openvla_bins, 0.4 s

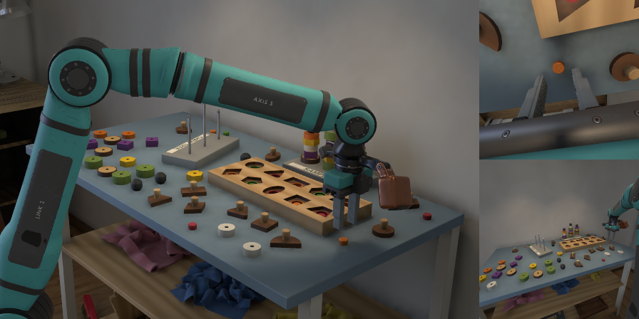R 228 132 1491, -2 94 35, 73 -23 64, 36. Camera 1512, 1 -94 -34

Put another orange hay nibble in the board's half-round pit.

128 128 129 128 128 128 84
